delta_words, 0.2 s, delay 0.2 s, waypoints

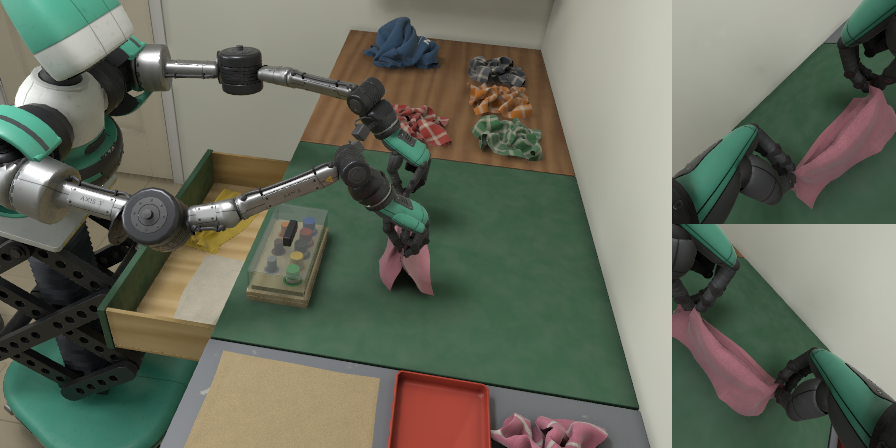R 158 706 863, 3 100 0, 99 -3 10, 0, tips 18 45 121, 24 58 125, 5 53 124, -10 43 56, -22 42 51. L 185 704 1050, 3 100 -1, -95 3 30, 0, tips 16 -33 123, 22 -46 124, 6 -43 123, -10 -43 56, -22 -42 51. Base. Camera 1643, 3 60 80, 100 -5 0

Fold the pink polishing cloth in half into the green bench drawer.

R left 3 up 38 away 1 tipleft 2t501517492i497486495m500490495r500500500l501499501 L left 4 up 37 away 1 tipaway 0t502476491i497512494m499509494r500500500l500501501 B501500500
